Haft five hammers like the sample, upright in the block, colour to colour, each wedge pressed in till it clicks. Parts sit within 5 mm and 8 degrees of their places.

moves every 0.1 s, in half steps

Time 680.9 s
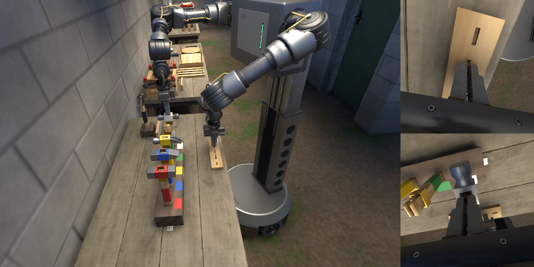C536 R458635476500600500495500600004e457541532 L514698487499600500600501506004e515594436

L500498500
R500502500 L501490498
R500498500 L499476497500498500500
R502490501 L495452491500490500500
R501480507500502500533 L489434481501480498500
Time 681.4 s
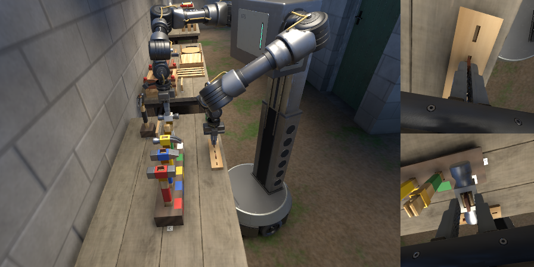C536 R458635477500600500495500600023e456541532 L513693486499600500600501509004e514592434

R503470526500510500500 L482424469501472498500
R509464549500518500500e486464547 L474422463500464500500
R519478576500528500500e482460569 L468424460498460499500
R529498599500536500500e479482583 L463426457498460499500
R539518608501540498500e478510590 L459430456500460500500e488436456
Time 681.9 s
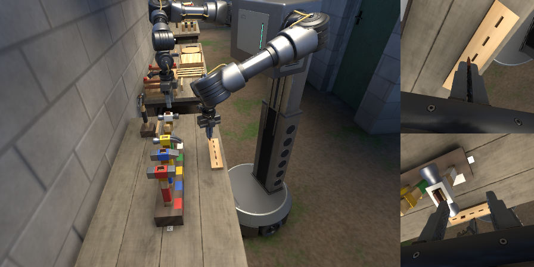C536 R460629488500600500510500599056e453534545 L507675478500600500593500536004e510579422

R543528603501540498500e483524585 L454432453500460500500e489424459
R546538598501540498500e487532576 L453436450501460498500e494432462
R549544595500540500500e491538569 L450438451501460498500e495428464
R551548592500540500500 L449440450500460500500e497428470
R554550591500540500500 L448440452500460500500e501436471
